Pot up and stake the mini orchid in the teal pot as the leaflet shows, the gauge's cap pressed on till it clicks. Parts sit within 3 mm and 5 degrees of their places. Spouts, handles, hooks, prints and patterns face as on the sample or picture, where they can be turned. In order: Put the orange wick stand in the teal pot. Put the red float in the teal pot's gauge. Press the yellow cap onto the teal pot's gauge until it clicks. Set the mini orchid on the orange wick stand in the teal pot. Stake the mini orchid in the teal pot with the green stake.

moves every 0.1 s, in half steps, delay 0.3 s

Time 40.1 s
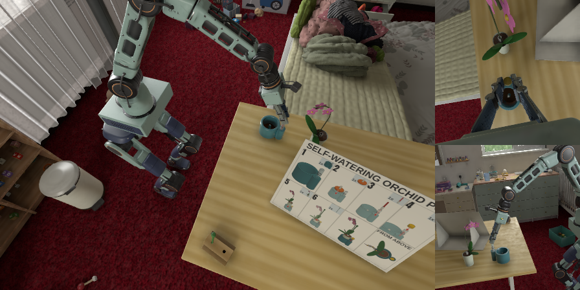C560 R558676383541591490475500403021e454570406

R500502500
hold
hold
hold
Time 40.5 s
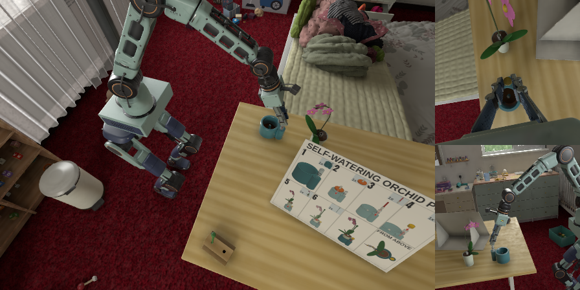C560 R558678383541591490475500403021e454570406

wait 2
R500506500
R500510500
R500514500
R500520500
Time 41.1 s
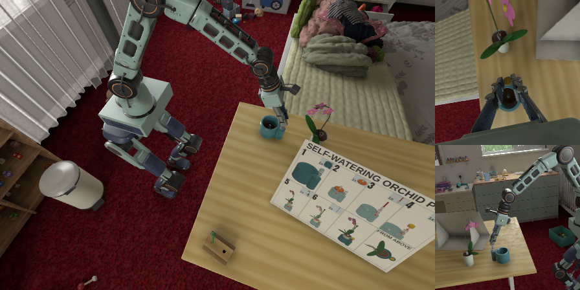C560 R558679383541591490475500403021e454570406

R500524500
R500528500
R500528500500500504500
R500526500
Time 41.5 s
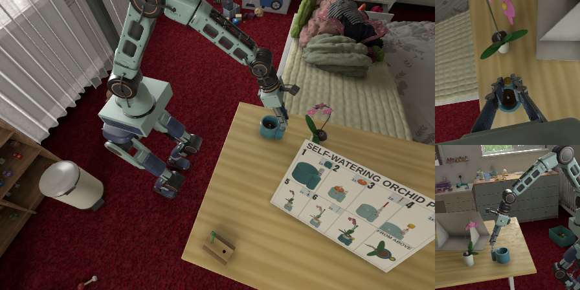C560 R558679383542590489475500403021e455570405

R500520500
R500512500
R500504500
R500498500
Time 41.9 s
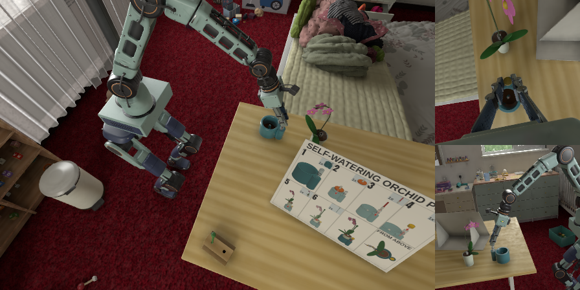C560 R558679383541590489475500403021e455571406

R500496500
hold
hold
R500496500500500500516
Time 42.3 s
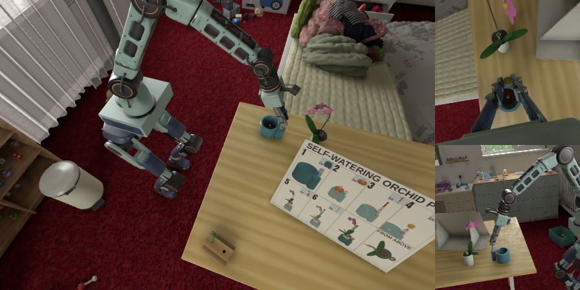C560 R558679383540591489475500403021e455571406

hold
hold
hold
hold
hold
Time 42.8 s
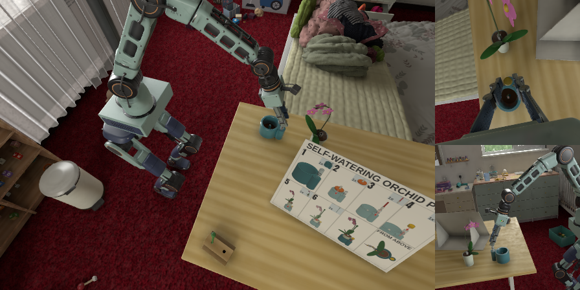C560 R558679383540591489475500403038e455570406

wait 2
R500490500500500500538
R500478500
R502470501499502497500
R505470504498504495500
R508480512496510488500
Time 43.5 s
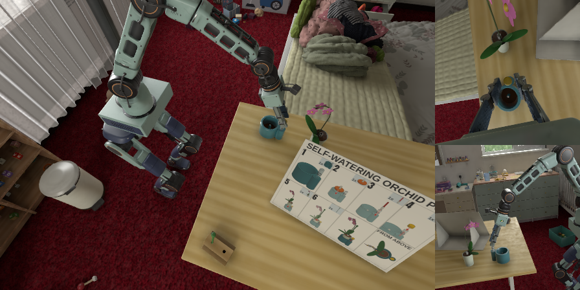C560 R558677383540591489475500403043e454570406

R512492518494516483500
R515500521491520479500
R519502523490522477500
R521504523489524474500
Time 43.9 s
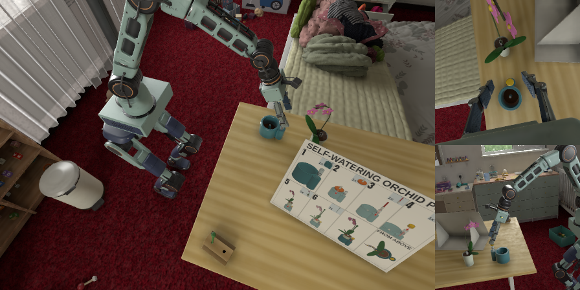C560 R559672384545588485469500405075e451568411

R521506523488524476500
R521504523486524477500
R520504519484524476500
R522504520482524475500
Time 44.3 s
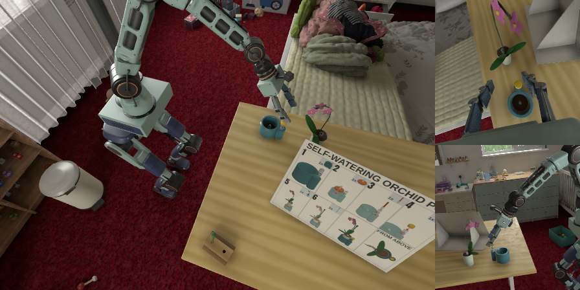C560 R564673389556577470454500411075e452572430

R522506520481526477500
R522512520481524477500
R523520518480524479500
R524530514478524480500e509666594
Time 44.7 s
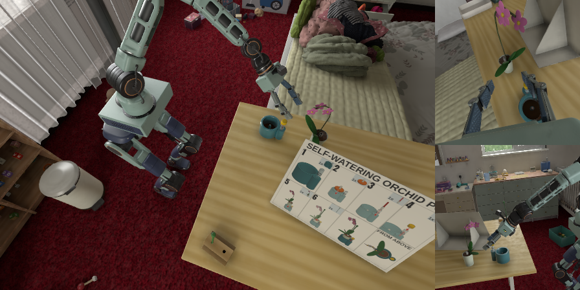C560 R568673394562562452439499421075e454589459

R525542512478524480500
R524558510479522483500
R525568502480520485500
R523564492485514490500
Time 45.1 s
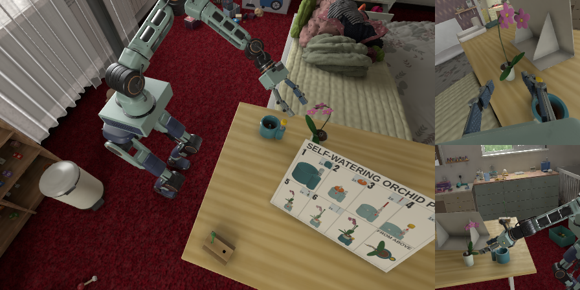C560 R573678398560544433426499433075e457623479

R519552486490508494500
R519530473495504496500
R526516463
R529506455
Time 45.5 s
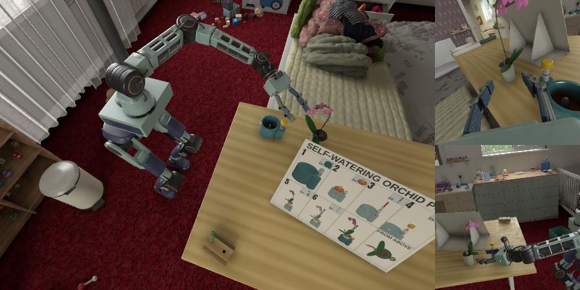C560 R578691398554529421417499444075e461650479

R529506454
R525504465
R515502478
R506500491
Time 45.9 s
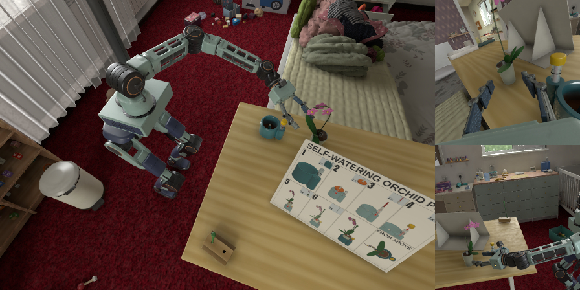C560 R584695390553527420417499445075e468653473

R501500496
hold
hold
R504500495
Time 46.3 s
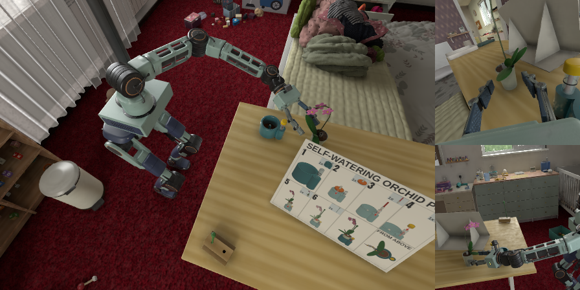C560 R587695386553527420417499444075e470653471

R510500487
R518502477
R525502471
R523504468
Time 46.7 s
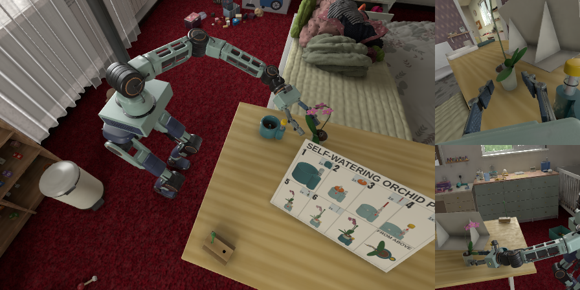C560 R587695385553527420417499444075e472654469

R521504470
R515504478
R508502486
R504500495
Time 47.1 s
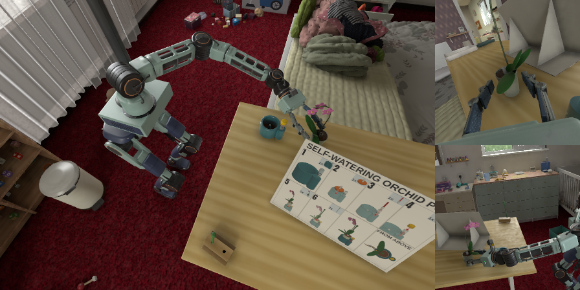C560 R592696379553528420417499445075e477654463

hold
hold
hold
R500500500500500500481
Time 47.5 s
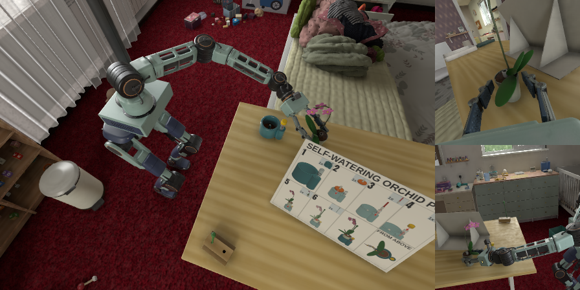C560 R594696376553528420417499444075e478655462

hold
hold
hold
hold
hold
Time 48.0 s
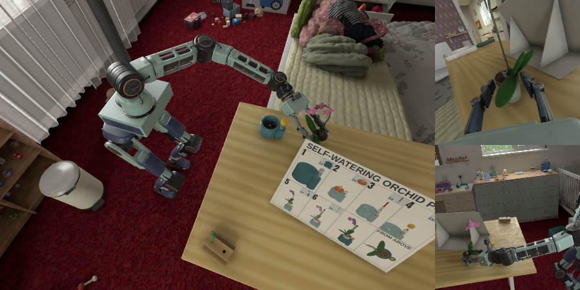C560 R594696376553528420417499444059e478655462

R500502500500500500497
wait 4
R500490500
R498476499
R497452501
R491438505500504500500
R471430519500512500500
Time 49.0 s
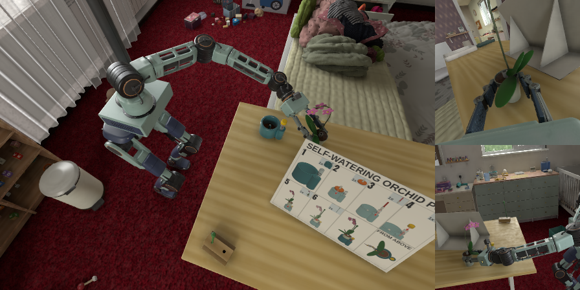C560 R594695376553528420417499444058e478653462

R450428534500520500500
R436434552500528500500
R430448560498532499500
R431458569498532499500
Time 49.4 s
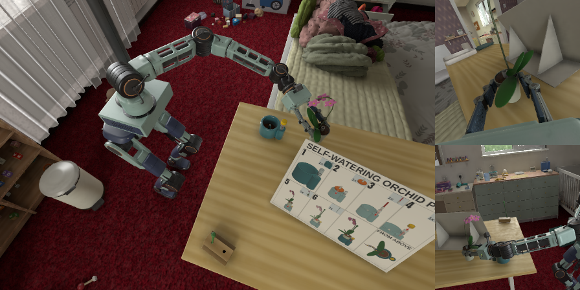C560 R591684377550528418415499448058e476646464

R427464574498534499500
R420474565500536500500
R413486551500536500500
R413500519498532499500
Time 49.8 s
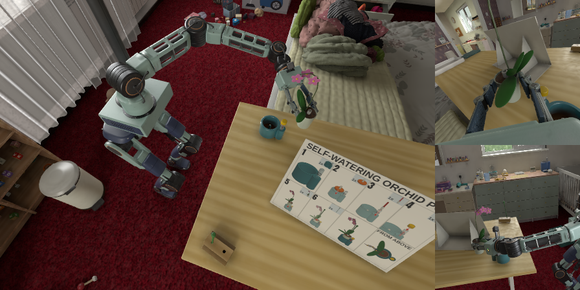C560 R577672390532527409406499467058e470640471

R418514491497526501500
R433526473499520502500
R455532471500512500500
R478530480
